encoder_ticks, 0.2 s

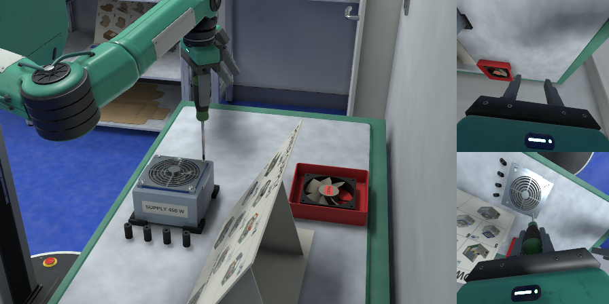R joints 91 29 -79 102 -88 100 -141, 557 -81 266, 1 0 -100, -57 82 0, 29. L joints 93 51 -98 128 53 -75 79, 564 184 202, 57 -5 -82, 8 100 0, 50. Torso joints 681. Base. Camera 860 -1146 795, -19 84 -52, 98 22 0
3078,2376,1145,3212,1050,3188,446,29,3107,2626,931,3503,2656,1193,2946,50,681,0,0,2048

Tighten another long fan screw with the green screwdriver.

3074,2377,1141,3214,1045,3185,522,0,3107,2626,931,3502,2656,1194,2945,50,681,0,0,2048
